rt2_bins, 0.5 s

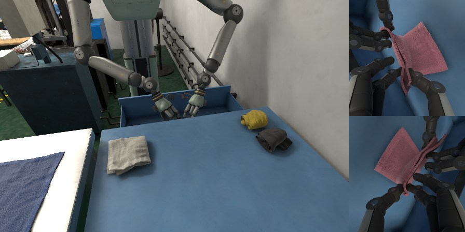R 474 123 751, 44 40 -81, 61 52 59, 2, tips 0 -14 147, 23 21 147, 0 6 148, -23 21 147. L 478 224 750, 44 -40 -80, -59 55 -59, 0, tips 0 6 144, 23 -33 146, 0 -11 149, -23 -32 146. Base. Camera 1197 2 1378, -77 14 -62, 20 98 -2

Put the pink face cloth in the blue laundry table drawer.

0 115 136 106 126 130 128 255 128 128 128 128 128 128 128 128 128 128 128 128 117 137 106 130 132 128 255 128 128 128 128 128 128 128 128 128 128 128 128 128 128 128
